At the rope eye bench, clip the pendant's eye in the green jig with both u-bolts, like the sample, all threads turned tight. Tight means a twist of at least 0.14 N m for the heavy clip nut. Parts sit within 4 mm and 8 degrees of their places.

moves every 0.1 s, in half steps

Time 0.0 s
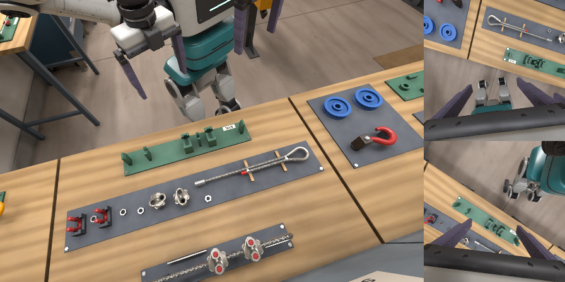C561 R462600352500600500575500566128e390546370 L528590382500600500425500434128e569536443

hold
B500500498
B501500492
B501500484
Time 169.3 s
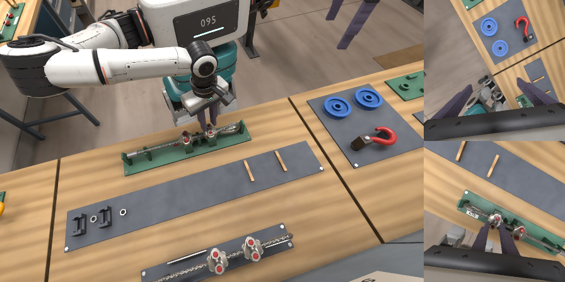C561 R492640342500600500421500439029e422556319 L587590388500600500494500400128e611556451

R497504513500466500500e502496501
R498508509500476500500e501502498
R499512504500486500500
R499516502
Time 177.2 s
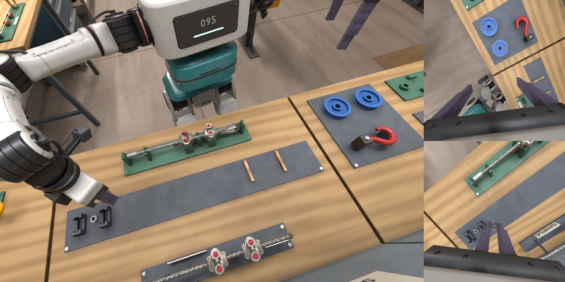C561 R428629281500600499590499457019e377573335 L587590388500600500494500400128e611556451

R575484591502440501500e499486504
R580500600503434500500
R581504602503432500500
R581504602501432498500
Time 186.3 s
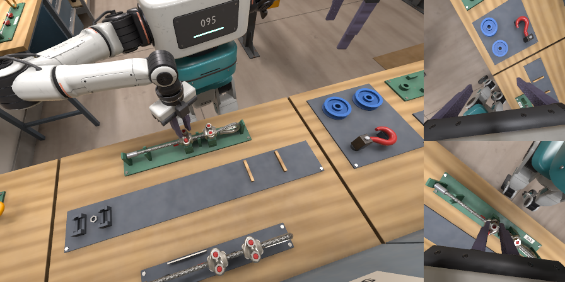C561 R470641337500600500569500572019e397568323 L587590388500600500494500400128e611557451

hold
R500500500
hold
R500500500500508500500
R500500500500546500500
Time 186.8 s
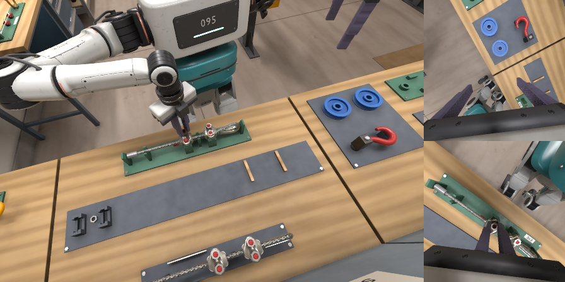C561 R470641337500600500574500567019e397568323 L587590388500600500494500400128e611556451

R500500500500588500500e503486503
R500500500500606500500
R500500500500608500500
R500500500500608500500e499492502
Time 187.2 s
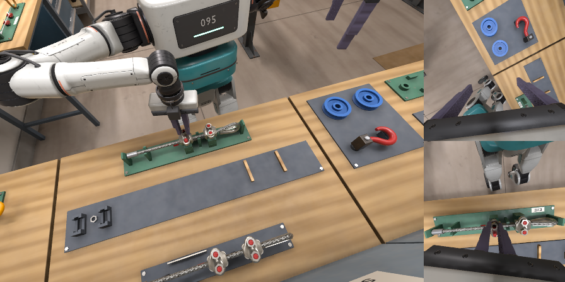C561 R470641337500600500600500494019e397566323 L587590388500600500494500400128e611556451

R500500500500610500500
R500500500500610500500e497488503
R500500500500608500500
R500498500500608500500
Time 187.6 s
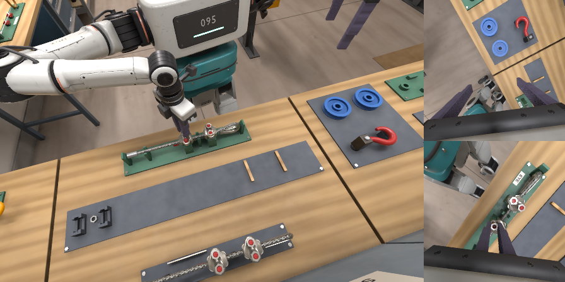C561 R470641337499600500562500422019e397563324 L587590388500600500494500400128e611556451

R500498500500610500500e499488504
R500498500500610500500
R500498500500608500500
R500498500498608499500e499486504
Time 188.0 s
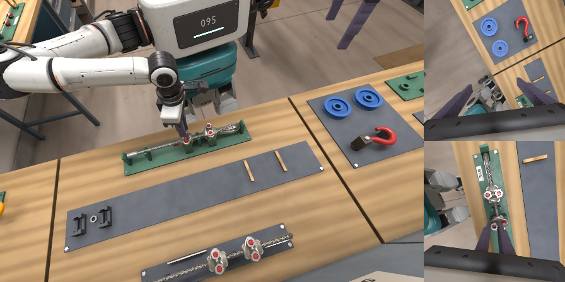C561 R470641337500600501494501400019e397562324 L587590388500600500494500400128e611557451

R500498500498610499500
R500498500500610500500e500484506
R500498500500610500500
R500498500500608500500
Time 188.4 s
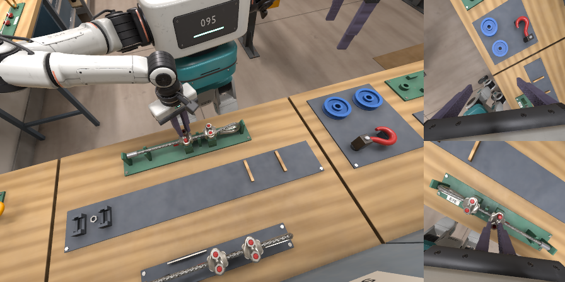C561 R470641337501600500416501446019e397559325 L587590388500600500494500400128e611556451

R500498500500608500500e503484505
R500498500500610500500
R500498500499602502510
R500498500499562502500
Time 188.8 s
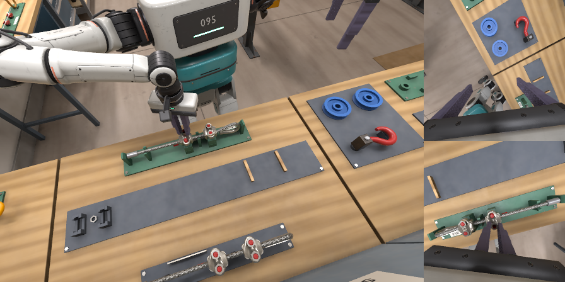C561 R470641337500600500401500514019e398556326 L587590388500600500494500400128e611556451

R500498500500522500500
R500498500
R500500500500492500500
R500500500500452500500
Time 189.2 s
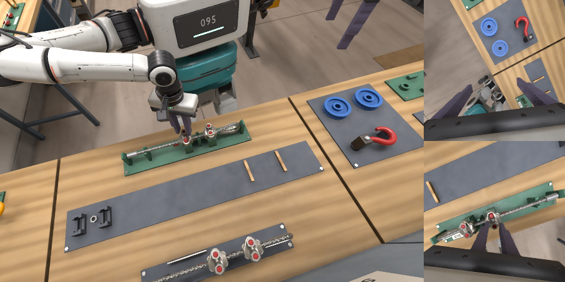C561 R470641337501600500402501522029e398556326 L587590388500600500494500400128e611556451

R500500500500412500500e501506498
R500500500500394500500
R500500500500390500500
R500500500500390500500
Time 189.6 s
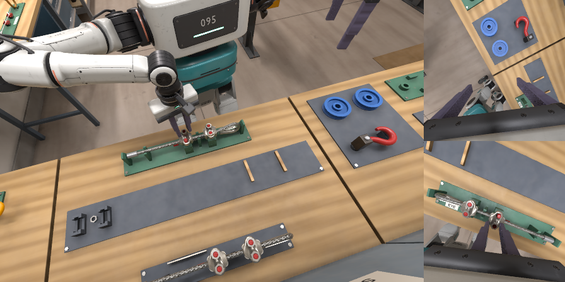C561 R470641337500600500420500440029e397558325 L587590388500600500494500400128e611556451

R500500500500392500500e500508497
R500500500500392500500
R500500500500390500500
R500500500500390500500e500508497
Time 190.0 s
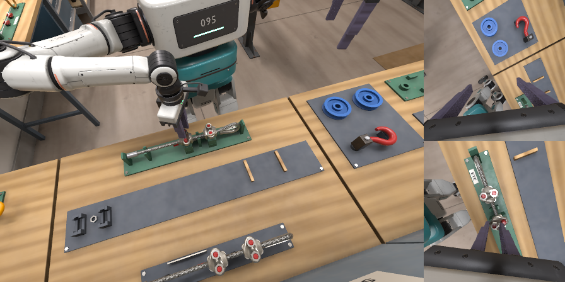C561 R470641337500600500491500400029e397561324 L587590388500600500494500400128e611556451

R500500500500392500500
R500500500500392500500
R500500500500392500500e500510497
R500500500500390500500
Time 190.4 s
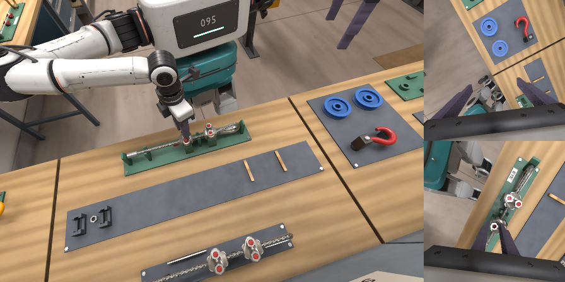C561 R470641337500600500559500419029e397563324 L587590388500600500494500400128e611556451

R500500500500390500500
R500500500500392500500e501506498
R500500500500392500500
R499500502500390500500
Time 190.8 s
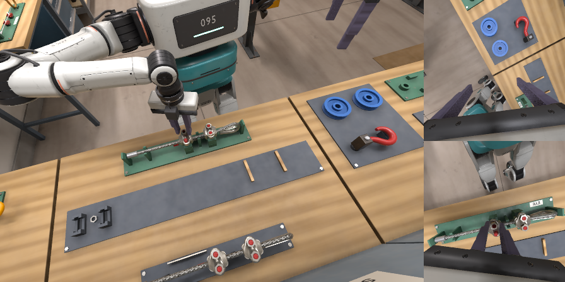C561 R470641337500600500600500501029e397565323 L587590388500600500494500400128e611556451

R499502502500390500500e498508499
R500500500500392500500
R501500498499400502484
R501500498499438502500
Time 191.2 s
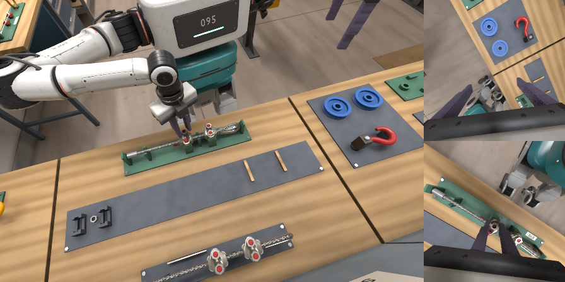C561 R470641337500600500576500565029e397567323 L587590388500600500494500400128e611556451

R500500500500478500500
hold
hold
hold
R500500500502546501500e502490501
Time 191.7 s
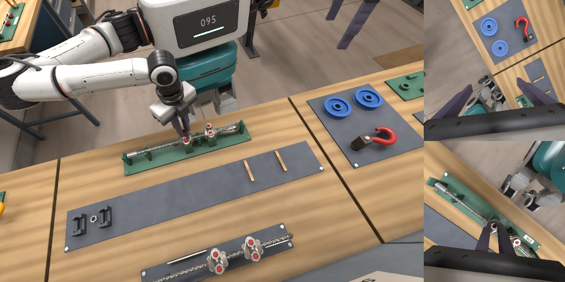C561 R470641337500600500569500573019e397568323 L587590388500600500494500400128e611556451

R500500500502594501500
R500500500500608500500
R499500502500608500500e500490503
R499500502500610500500
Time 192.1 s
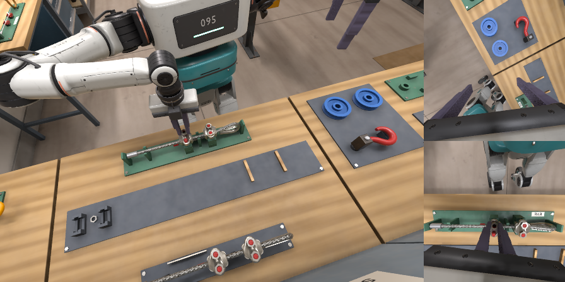C561 R470641337500600500600500504019e397566323 L587590388500600500494500400128e611556451

R500500500500610500500
R500500500500608500500e500488503
R500500500500608500500
R500500500500610500500
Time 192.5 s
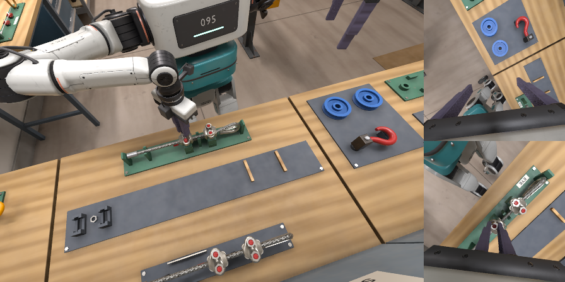C561 R470641337500600500570500429019e397563324 L587590388500600500494500400128e611556451

R500500500500610500500e499488504
R500500500500608500500
R500500500500608500500
R500500500500610500500e500490503
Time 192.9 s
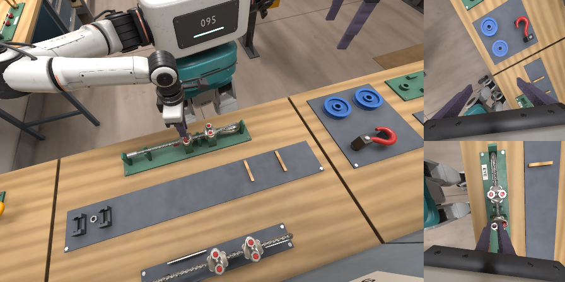C561 R470641337500600500505500400019e397562324 L587590388500600500494500400128e611556451

R500500500498610499500
R500500500498608499500e500484506
R500500500500608500500
R501500498500610500500
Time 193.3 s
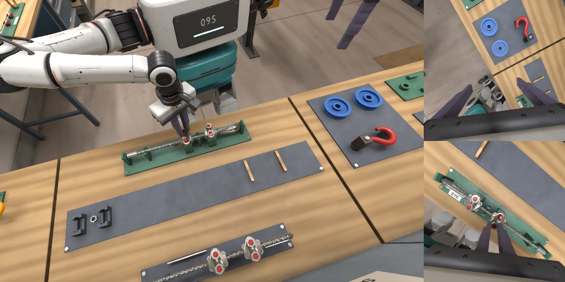C561 R470641337500600500422500437019e397559325 L587590388500600500494500400128e611556451

R501498498500610500500e503486505
R500498500500610500500
R500498500500602500510
R500498500500562500500
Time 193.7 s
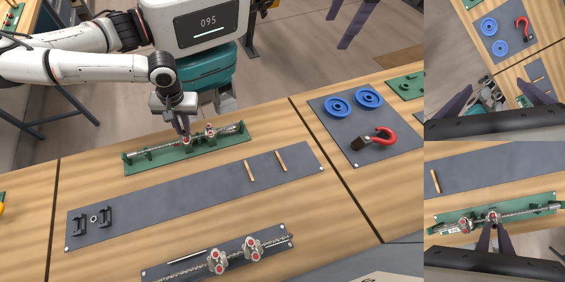C561 R470641337500600500401500515019e398556326 L587590388500600500494500400128e611556451

hold
hold
R500500500500492500500
R500502500500454500500e503498500
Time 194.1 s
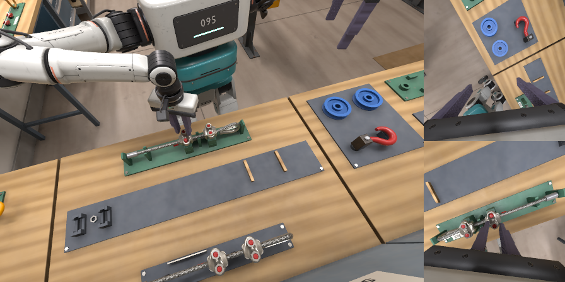C561 R470641337500600500403500522029e398556326 L587590388500600500494500400128e611556451

R500500500500412500500
R500500500500394500500
R500500500500392500500
R500500500498392499500e497510497
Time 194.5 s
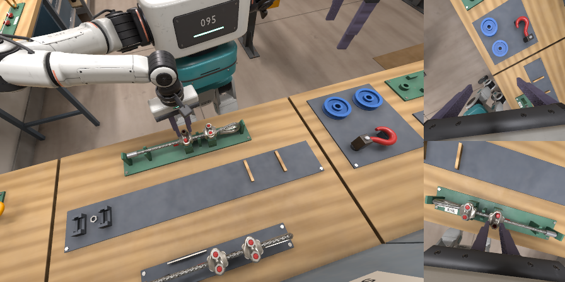C561 R470641337500600500414500449029e398559325 L587590388500600500494500400128e611556451

R500500500498390499500
R500500500500390500500
R500500500500392500500e500510497
R500500500500392500500
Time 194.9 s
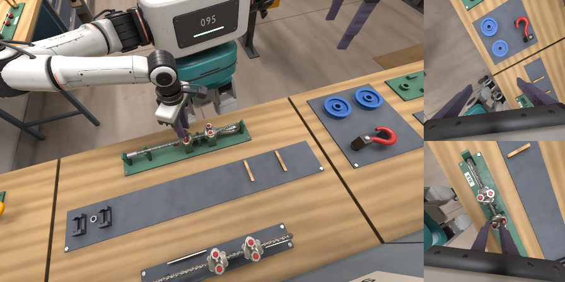C561 R470641337500600500480500402029e397561325 L587590388500600500494500400128e611556451

R500500500500390500500
R500500500500392500500e501508498
R500500500500392500500
R500500500500390500500
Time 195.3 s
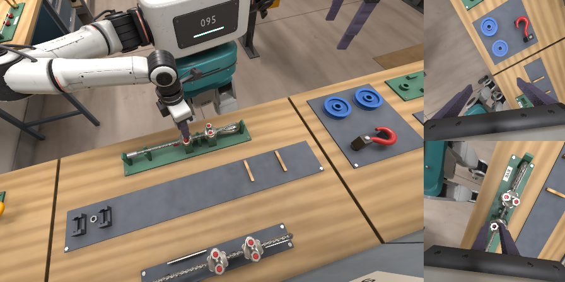C561 R470641337500600500559500419029e397563324 L587590388500600500494500400128e611556451

R498500499500390500500e501508498
R500500500500392500500
R500500500500392500500
R500502500499390502500e501508496
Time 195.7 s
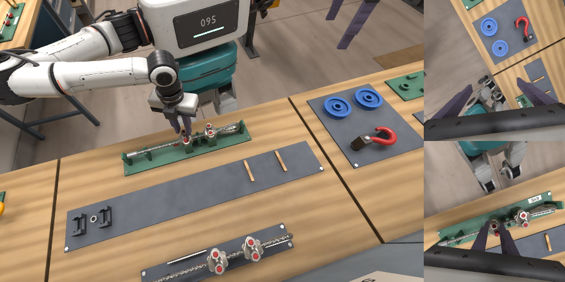C561 R470641337500600500600500490029e397566323 L587590388500600500494500400128e611556451

R500502500500390500500
R500500500500392500500
R500500500500400500484e501504498
R500500500499438502500
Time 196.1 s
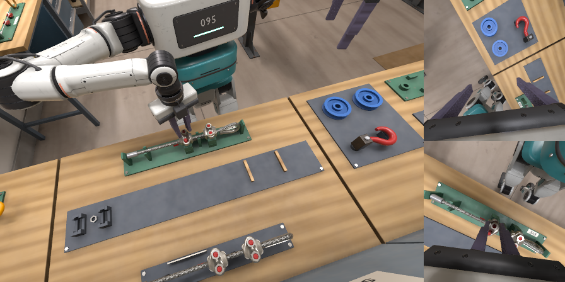C561 R470641337500600500576500566029e397567323 L587590388500600500494500400128e611556451

R500500500499478502500
R500500500500496500500
hold
hold
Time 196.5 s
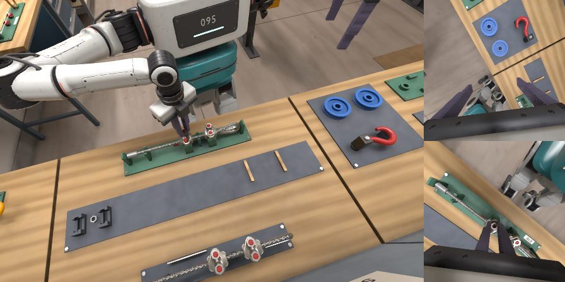C561 R470641337500600500569500573019e397567323 L587590388500600500494500400128e611556451

R500500500500508500500
R500500500500546500500
R500500500500588500500
R500500500500606500500e500488503
